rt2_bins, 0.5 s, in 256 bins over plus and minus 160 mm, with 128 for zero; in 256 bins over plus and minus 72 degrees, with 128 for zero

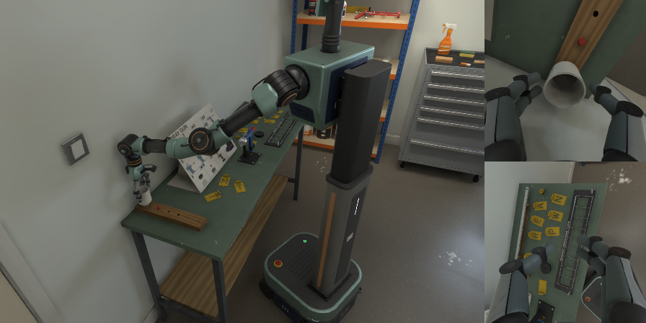R 514 -389 262, 48 -17 -86, -74 -60 -29, 33, tips 0 -26 145, 12 25 147, -12 24 147. L 481 638 102, 0 0 -100, -74 67 0, 74, tips 0 46 146, 12 -45 146, -12 -45 147. Base. Camera -615 1016 979, 62 -54 -57, -67 -74 -3

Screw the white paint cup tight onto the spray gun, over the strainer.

0 128 128 128 128 128 128 187 128 128 128 128 128 128 128 128 128 128 128 127 128 128 128 153 128 119 127 128 137 127 128 138 127 128 128 128
